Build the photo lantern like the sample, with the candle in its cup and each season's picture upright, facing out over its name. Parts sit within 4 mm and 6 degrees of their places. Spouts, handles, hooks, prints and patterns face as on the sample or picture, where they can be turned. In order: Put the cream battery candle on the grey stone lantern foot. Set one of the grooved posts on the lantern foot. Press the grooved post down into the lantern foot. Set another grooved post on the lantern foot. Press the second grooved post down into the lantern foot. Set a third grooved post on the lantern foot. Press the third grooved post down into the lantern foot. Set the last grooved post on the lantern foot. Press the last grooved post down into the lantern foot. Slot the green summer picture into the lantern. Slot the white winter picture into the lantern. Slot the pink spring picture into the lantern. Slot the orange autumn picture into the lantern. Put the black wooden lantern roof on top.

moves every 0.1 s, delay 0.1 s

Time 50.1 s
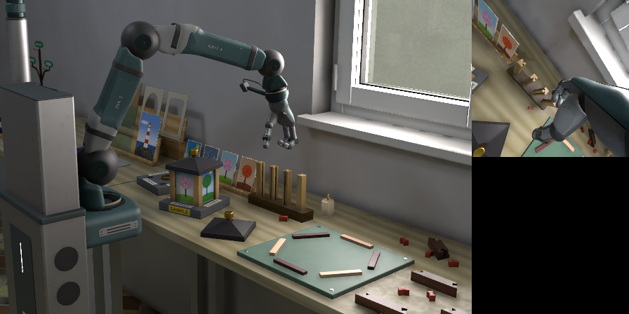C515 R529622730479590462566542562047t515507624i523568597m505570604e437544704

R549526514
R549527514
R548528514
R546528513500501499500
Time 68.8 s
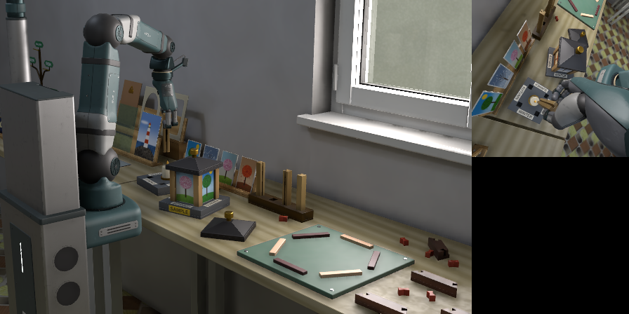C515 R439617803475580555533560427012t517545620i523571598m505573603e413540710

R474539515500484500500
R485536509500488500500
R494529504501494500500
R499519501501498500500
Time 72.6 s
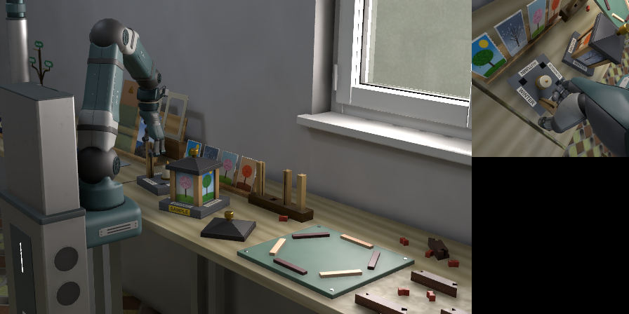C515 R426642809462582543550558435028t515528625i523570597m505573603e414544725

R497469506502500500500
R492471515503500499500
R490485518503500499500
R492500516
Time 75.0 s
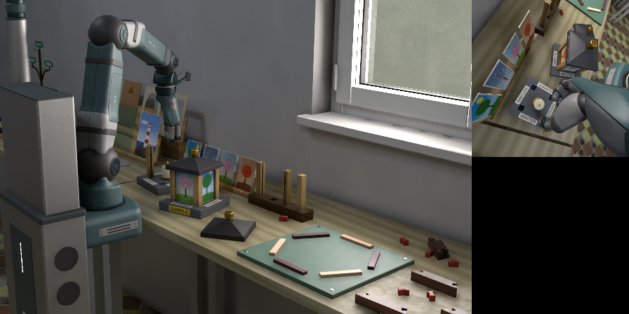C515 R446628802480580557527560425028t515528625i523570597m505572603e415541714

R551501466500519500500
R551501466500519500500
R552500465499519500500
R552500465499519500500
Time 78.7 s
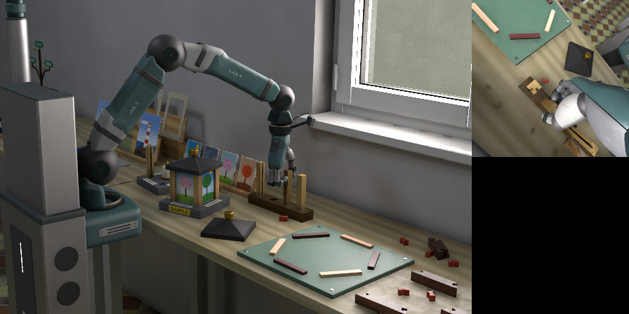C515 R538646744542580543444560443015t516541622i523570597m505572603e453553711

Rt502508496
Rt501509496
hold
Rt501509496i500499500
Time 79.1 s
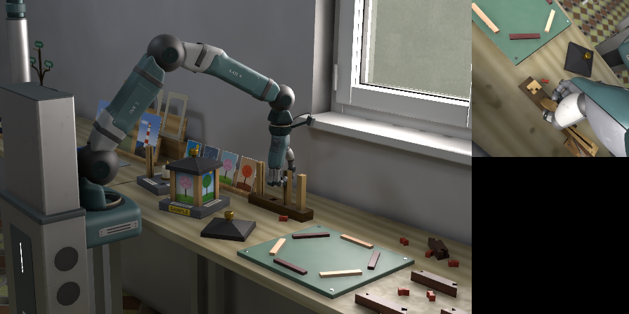C515 R538646744542580543444560443012t517545620i523571597m505573603e453553711

hold
R500499500
R500492500
R501484501
R500475501
R499467501
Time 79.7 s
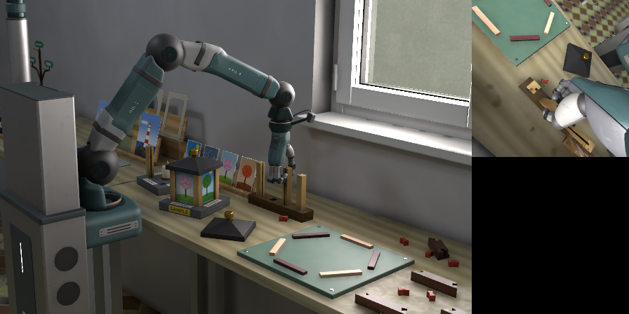C515 R538642744542580543444560443012t517546620i523572597m505574603e452552711

R497458502500499499500
R493453506500497500500
R485454512500492500500
R479459519500487500500
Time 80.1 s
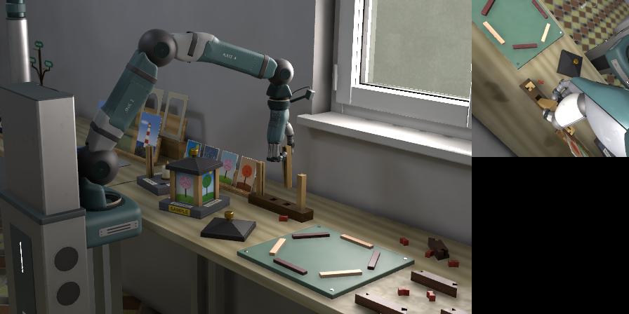C515 R536625745541580544445560442012t517546620i523572598m505574603e447549710

R472467525500484500500
R466477530500483500500
R463485532500483500500
R462489533500483500500
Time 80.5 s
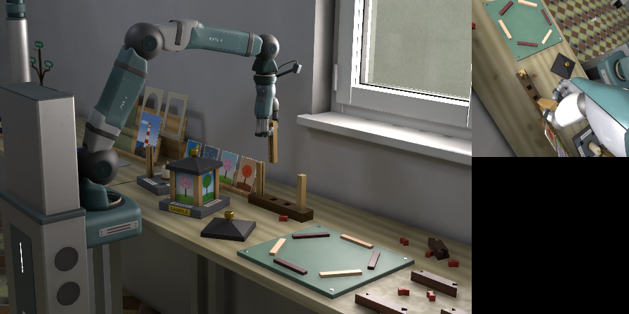C515 R524610756531580552460560431012t517546620i523572598m505574603e437545710

R461491534500483500500
R461492534500483500500
R461495534500483500500
R460499534500483500500
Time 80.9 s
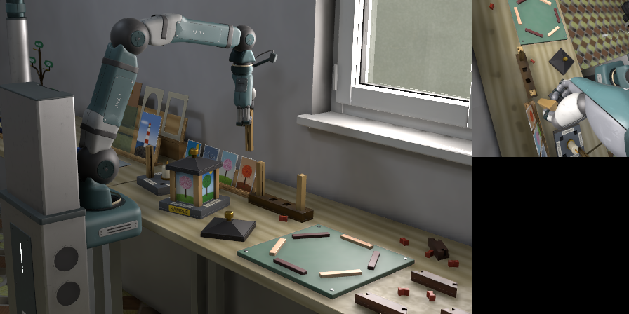C515 R506606771517580558478561423012t517546620i523572598m505574603e429542710

R461503534500484500500
R461507534500483500500
R462512533500483500500
R463515532500483500500
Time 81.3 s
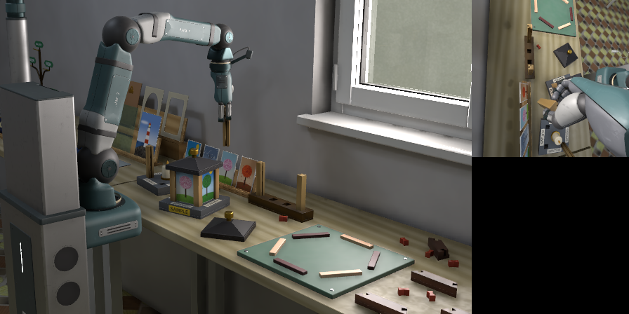C515 R488607786502580561498561420012t517546620i523572598m505574603e424541712

R464519531500483500500
R464522531500483500500
R465523530500483500500
R465523530500484500500
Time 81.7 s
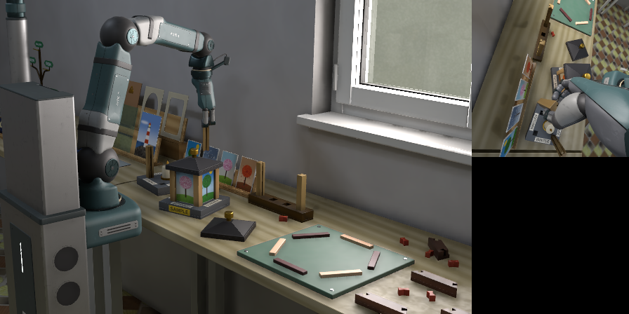C515 R471615799486580559519560423012t517546620i523572598m505574603e422542716

R465524530500484500500
R465523530500483500500
R466523530500483500500
R468523527500484500500
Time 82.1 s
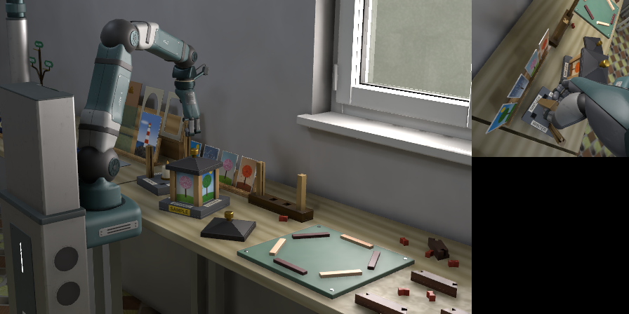C515 R455625812472580553537560429012t517546620i523572598m505574603e421544724

R477522519500488500500
R487520511501493500500
R495515505501496500500
R499510501
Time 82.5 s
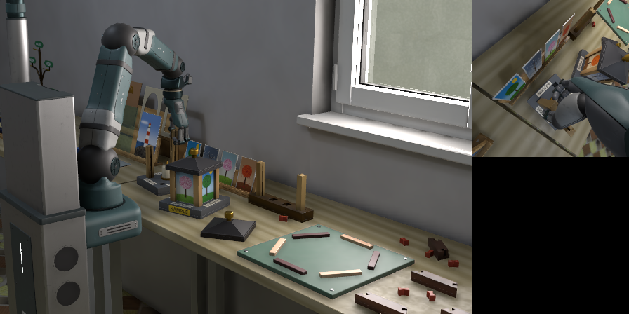C515 R444635821463580547550560437012t517546620i523572598m505574603e420548732

R500504500
hold
hold
R502501499499500500500
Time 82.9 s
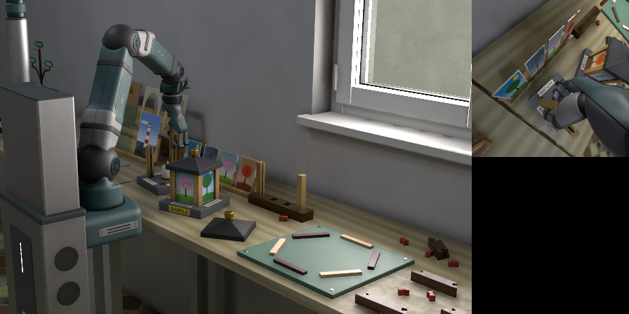C515 R444638821462580547551560438012t517546620i523572598m505574603e420548733

R503502498498499501500
R503504498497499501500
R502505499497500501500
R501505500
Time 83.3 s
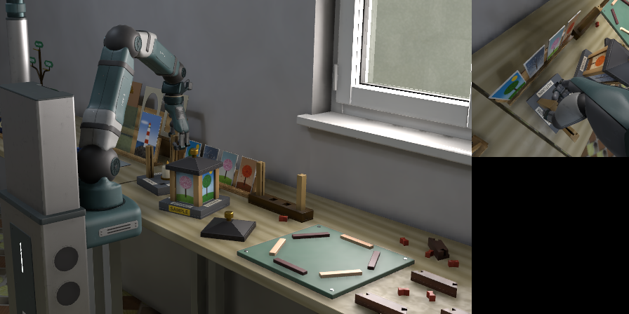C515 R445639821461581544551559437012t517546620i523572598m505574603e421549734

R500505500
R498503500
R497502501t502508496
R497503501
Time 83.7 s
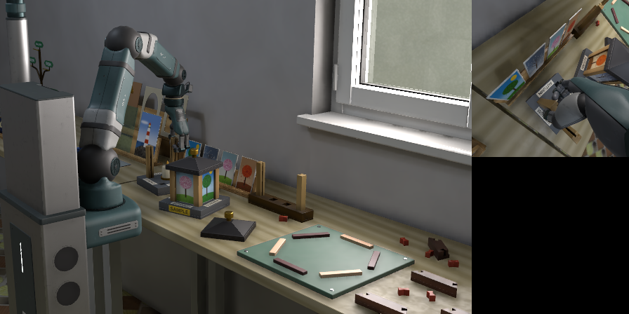C515 R444641821461581544550559436012t517546620i523572597m505574603e421550735

R497504501
R498504500
R499504500
hold
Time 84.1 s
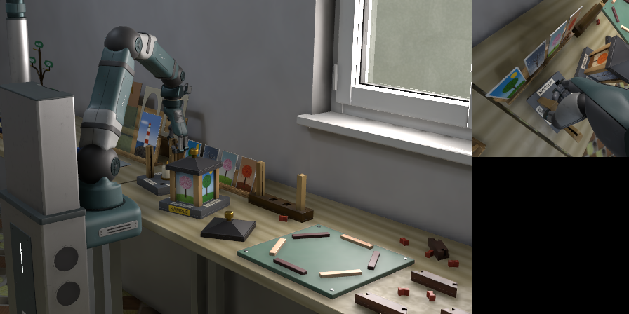C515 R443642821461581543550559436012t517546619i523572597m505574603e421550736

R500501500
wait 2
Rt498491503i500499500m500499500
Rt500490504m500499500
Rt501490503i500501500m500501500
Rt500490503i500501500m500501500
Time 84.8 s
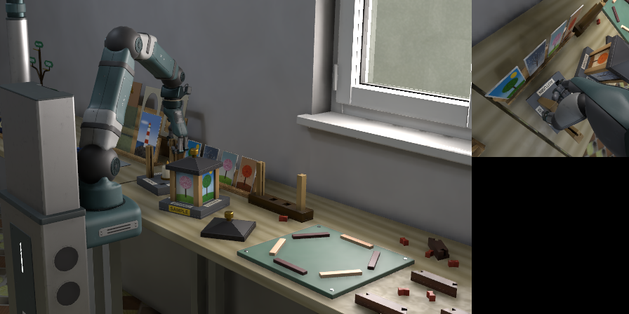C515 R443642821461581543550558436017t517540622i523571597m505573603e421550736

Rt498492502
Rt498493501
Rt498495500
Rt499498500
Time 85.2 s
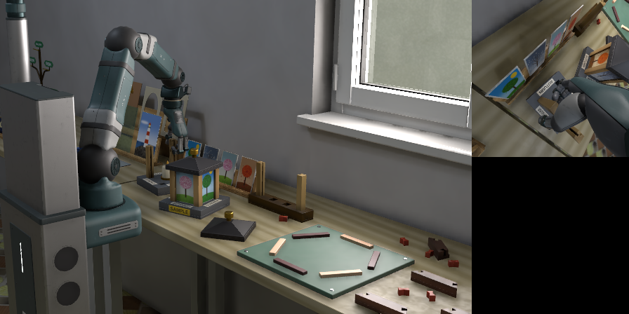C515 R443642821461581543550558436028t516530625i523572597m505574603e421550736

Rt499501500
Rt500502500
hold
Rt500501500
R500498500
R501487499
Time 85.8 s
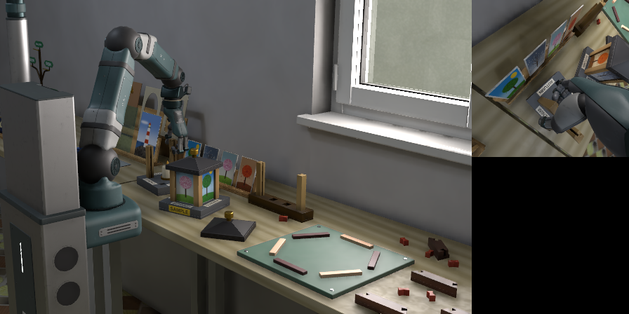C515 R443642821461581543550558436028t515530624i523572597m505574603e421550736

R501475498
R497469505502500499500
R493470514503500499500
R491484518
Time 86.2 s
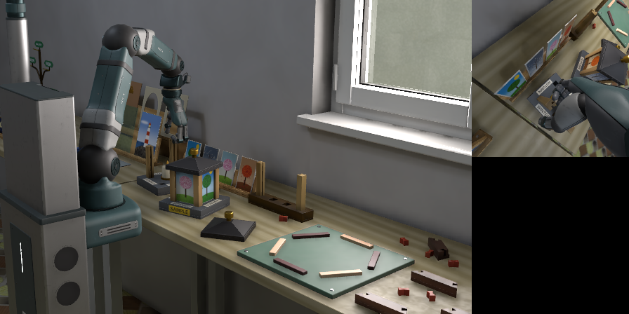C515 R443632823461580545551559438028t515530624i523572597m505574603e420548733

R492499516501500500500
R496508510
R499509503
R501510499
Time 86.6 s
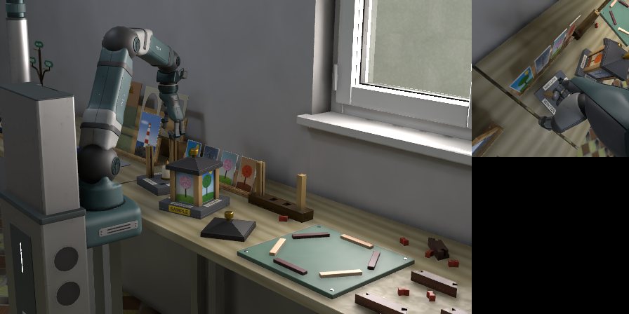C515 R440631828462580546551560438028t515530624i523572597m505574603e420550736

R501511499
R502511499
R502511499m500501501
R502511499
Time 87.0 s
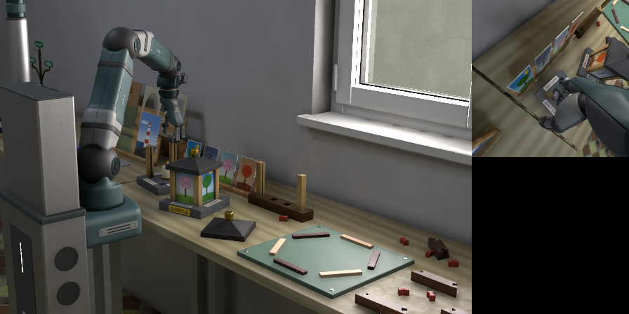C515 R441635828462580546551560438027t515530624i523572597m505571602e420550737

R501513500
hold
R500510501
hold
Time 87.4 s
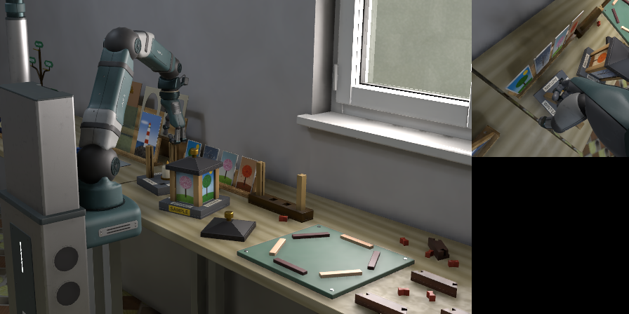C515 R441636827461580545551560438024t515530624i523572597m505565598e420551738

hold
R497495503502501499500
R498482502502504499500
R513479489502512499500t500501500
R532482473501521500500
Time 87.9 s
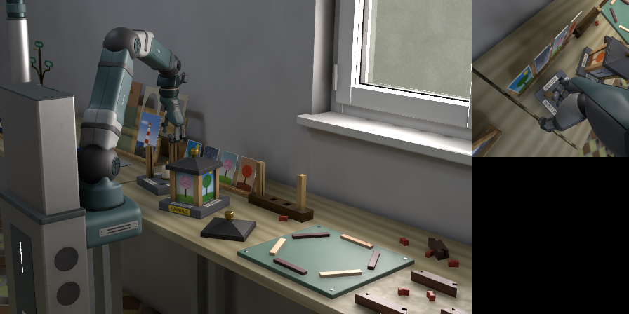C515 R441633828463580547549560437027t515530624i523572597m505572603e420550737

R543490463501525500500
R547497460500526500500
R547499459500526500500
R548500459500526500500
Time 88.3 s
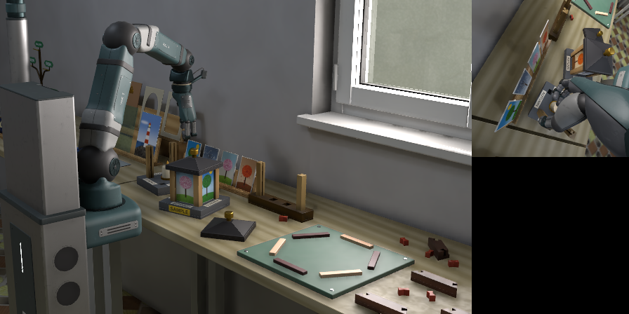C515 R458628814481580558525560424027t515531625i523572597m505573603e422546726

R548501459500525500500
R549501458500526500500
R548501458500526500500
R548500458500526500500
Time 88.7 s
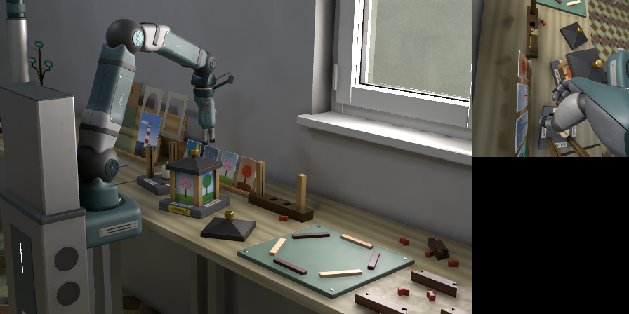C515 R480628797505579561495561421027t515531624i523572597m505573603e425544719

R548500458500526501500
R548501458500526501500
R548501459500526500500
R546501461500525500500
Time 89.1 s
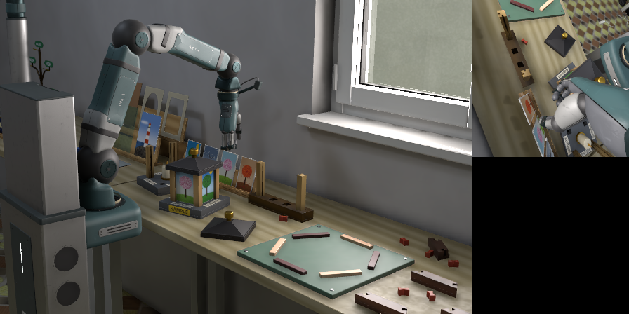C515 R502628778527580554465561429027t515531624i523572597m505573603e431544715

R534507470500519500500
R521512481500513500500
R510512491500507500500
R504509497500503500500
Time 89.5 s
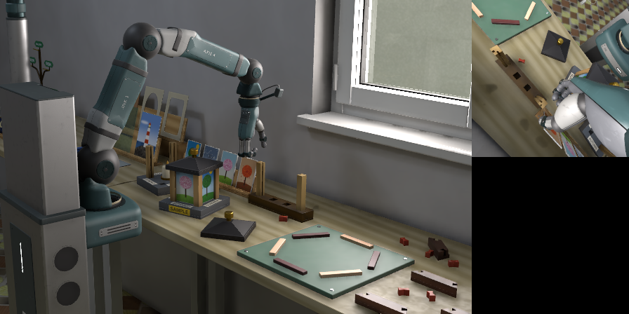C515 R517631765541580544446560442027t515531624i523572597m505573603e437546714

hold
hold
hold
R501509501
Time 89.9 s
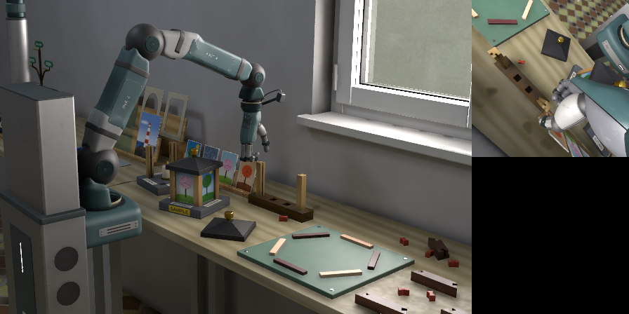C515 R518633764542580543444560443027t515531624i523572597m505573603e439546714

R501519502500501500500
R501524502
R501523501
R502519502
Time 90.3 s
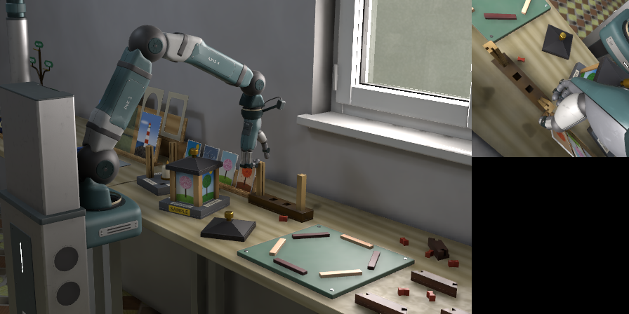C515 R519640765543580543444560444027t515531624i523572597m505573603e441548716

R503513503
R502507502
hold
hold
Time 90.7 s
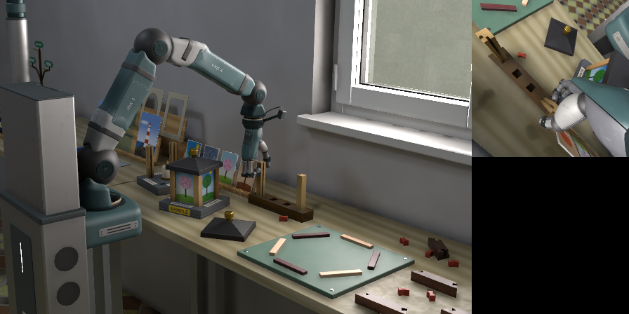C515 R520646766543580543444560444027t515531624i523572597m505573603e443549718

Rt500504500
Rt500509498
Rt501510497
Rt501509497
Rt502509497
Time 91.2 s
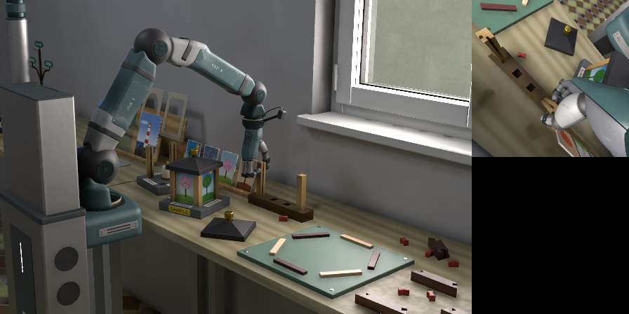C515 R519646765543580543444560444019t515538623i523572597m505573603e443549718

Rt502508497
Rt501509496
Rt501509496
Rt501509496
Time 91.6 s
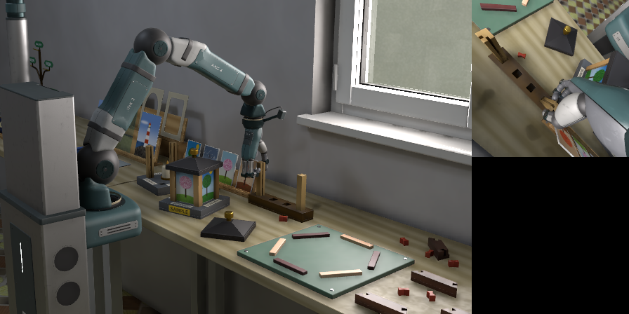C515 R519646765543580543444560444013t517546620i523572597m505575603e443549718

Rt500509496
hold
Ri500499500
R501499500
R501492500
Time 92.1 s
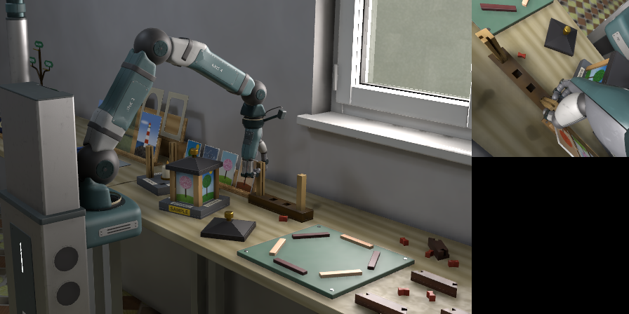C515 R519646765543580543443560444012t517547620i523573597m505575603e443549718

R500483500
R498474501
R493468503500497500500
R480468508500489500500
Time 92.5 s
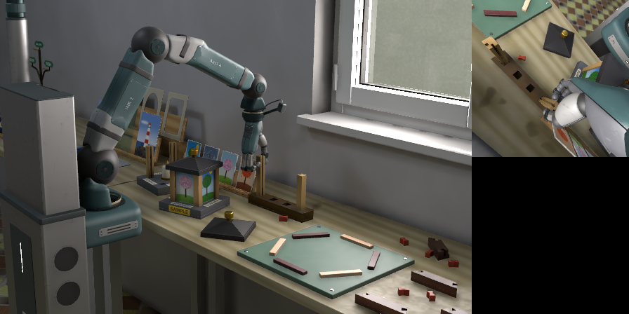C515 R519639765543580543444560444012t516547619i523573597m505576603e441548717

R465472512500481500500
R455482516500476500500
R451493517500474500500
R449498518500473500500
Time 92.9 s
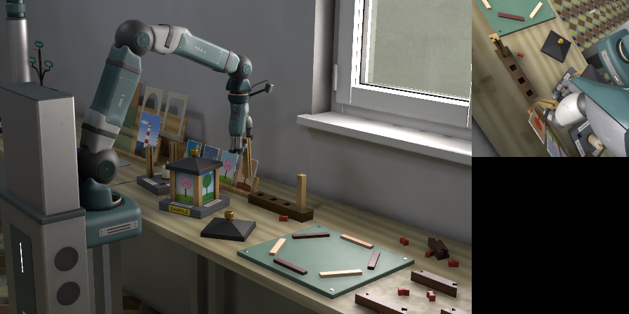C515 R505627771531580552459560431012t516547619i523573597m505575603e431543712

R448499518500473500500
R448499518500473500500
R449498517499474500500
R449498517499474501500
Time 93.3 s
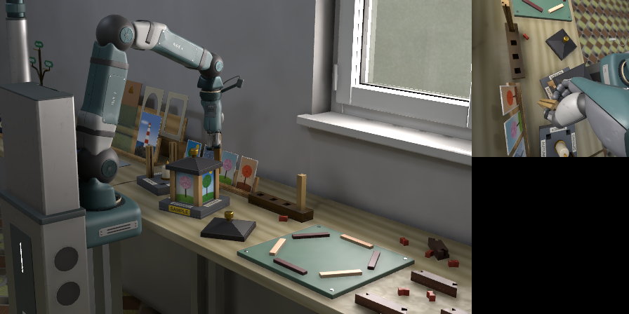C515 R482627779508579560490561421012t516548619i523573597m505575603e420540708

R449499518499473500500
R448499518500473500500
R449500517500473500500
R451507516500473500500
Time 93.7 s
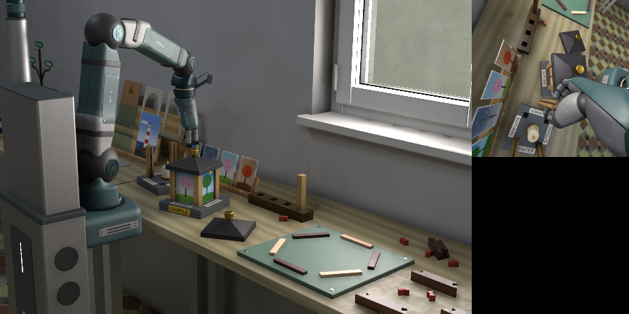C515 R458626786484580558521560423012t516548619i523573597m505575603e414539704

R457516515500475500500
R471522511500481500500
R485524505500488500500
R495520502500494500500
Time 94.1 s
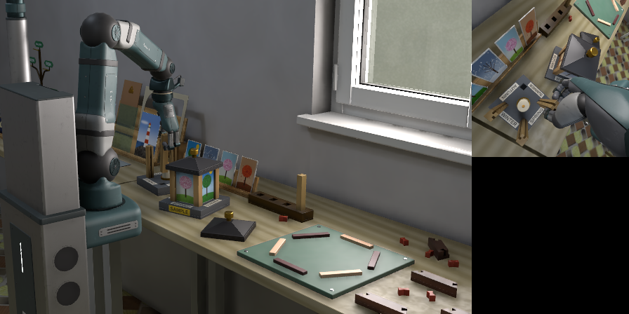C515 R439632792465580549547560436012t516548619i523573597m505575603e412539706

R499512501
R500505500
hold
hold
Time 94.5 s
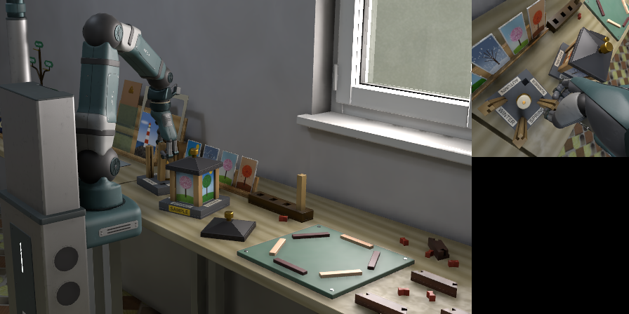C515 R438638792462580547550560438012t516548619i523573597m505575603e413539708

R502501499498500501500
R503502499497501501500
R503503499497501501500
R503503498497501501500
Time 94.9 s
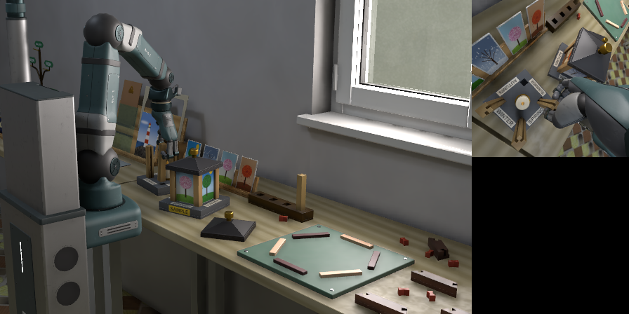C515 R438638792462580545550559437012t516548619i523573597m505575603e413540709

R503504499497501501500
R502504500498501501500
R501505500
R500505500
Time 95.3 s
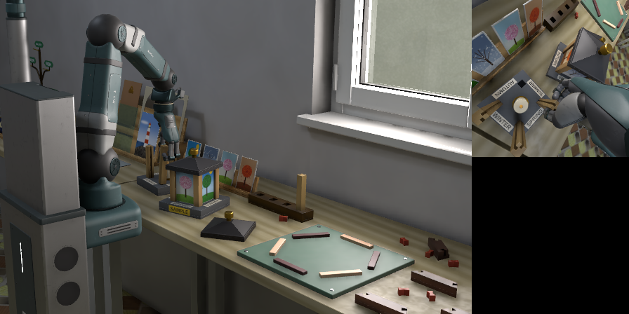C515 R439640791461582543548557434011t516548619i523573597m505575603e415540712

R498503501
R495502502
R495503502
R496504501
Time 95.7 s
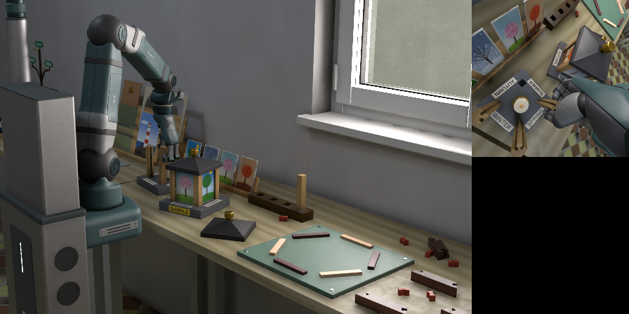C515 R438641792461582543548557433011t516547619i523572597m505575603e415540713

R498505500
R499505500500500500500
R500502500
hold
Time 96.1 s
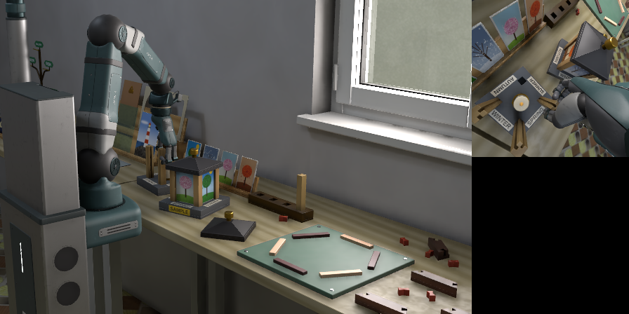C515 R437643792461582543548557433011t516547619i523572597m505575603e415541713

R501499501
hold
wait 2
Rt499490504i500499500m500499500
Rt502490504i500499500
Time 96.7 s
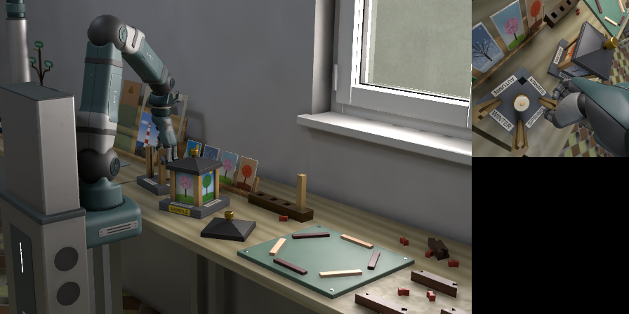C515 R437643792461582543548557433012t516548619i523573597m505575603e415541714

Rt503490504i500501500
Rt501491502i500501500m500501500
Rt498494501
Rt497495500
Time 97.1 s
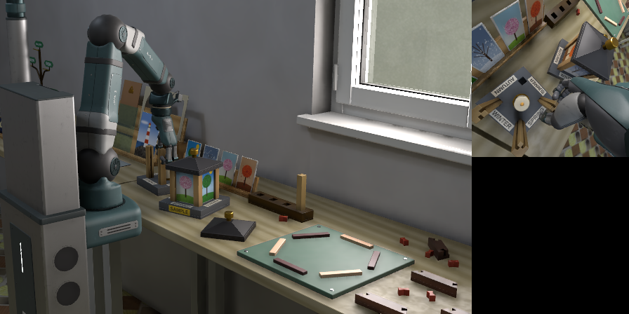C515 R437643792461582543548557433023t518536624i523573597m505575603e415541714

Rt497495500
Rt498495500
Rt499497500
Rt500500501
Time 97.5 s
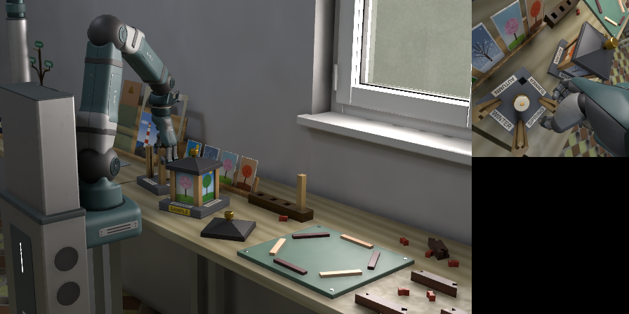C515 R437643792461582543548557433030t515530624i523573597m505576603e415541714

Rt500501500
hold
R500498499t500501500
R501487498
R501476498501500500500
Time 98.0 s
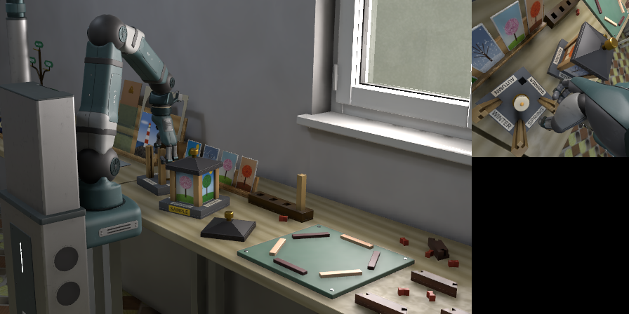C515 R438642792461582543548557433030t515530624i523573597m505576603e415540713

R498470505503500499500
R493471514504500499500
R491484517503500499500
R493499516502500499500
